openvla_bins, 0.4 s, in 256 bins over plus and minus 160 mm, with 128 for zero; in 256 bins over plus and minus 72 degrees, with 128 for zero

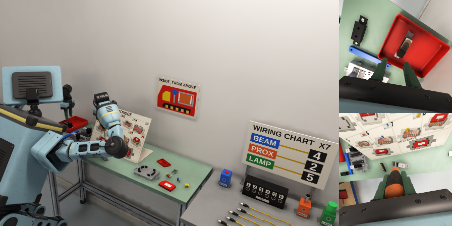R -399 74 1610, -11 73 67, 86 41 -31, 29. L -761 24 2004, -6 92 39, 25 -37 90, 40. Base. Camera 979, 6 -92 -40

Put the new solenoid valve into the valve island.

128 128 128 128 128 128 0 172 150 72 132 68 103 94 128 128 128
